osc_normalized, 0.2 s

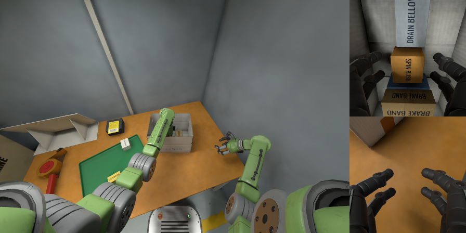R 483 -301 116, 40 41 -82, 71 -71 0, 45, tips 19 -30 146, 18 31 147, -18 31 147, -18 -30 147. L 576 43 60, 0 0 -100, 100 0 0, 83, tips 18 49 147, 18 -50 147, -18 -49 147, -18 49 146. Base. Head 0 48. Camera 112 -1 816, 67 0 -74, 0 -100 0

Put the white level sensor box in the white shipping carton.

[0.000, 0.000, 0.000, 0.000, 0.000, 0.000, 0.29, 0.000, 0.000, 0.000, 0.000, 0.000, 0.000, 0.000, 0.000, 0.000, 0.000, 0.000, 0.000, 0.001, 0.003, 0.045, 0.000, 0.000, 0.000, -0.33, 0.000, 0.000, 0.000, 0.000, 0.000, 0.000, 0.000, 0.000, 0.000, 0.000, 0.000, 0.000, 0.000, 0.000, 0.000, 0.000, 0.000]
